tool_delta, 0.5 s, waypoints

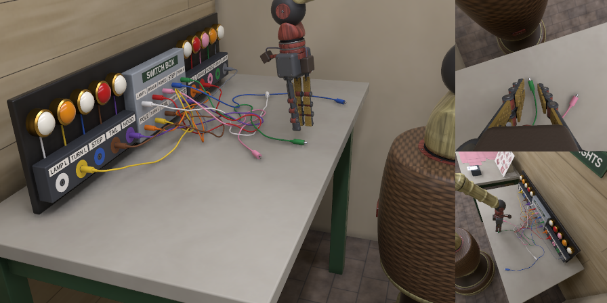R 165 464 1189, 11 99 -8, -59 0 -80, 30. Base. Camera 1331, -2 42 91, 100 4 0

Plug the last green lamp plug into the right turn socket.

R479501544500500499500 B500500500
